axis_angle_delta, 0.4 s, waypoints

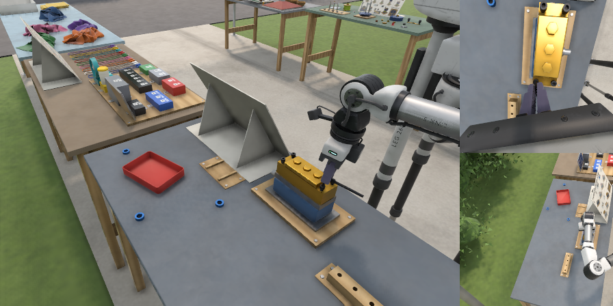R 558 -112 168, 5 -10 -99, -95 -31 -2, 5. Base. Camera 1080 206 639, -48 -66 -58, -81 59 0

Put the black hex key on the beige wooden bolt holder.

position: 0.3 -0.2 0.8; rotation: 0.88 0.48 0.00 6.8; gripper: 0.0
base: 0.0 0.0 0.0
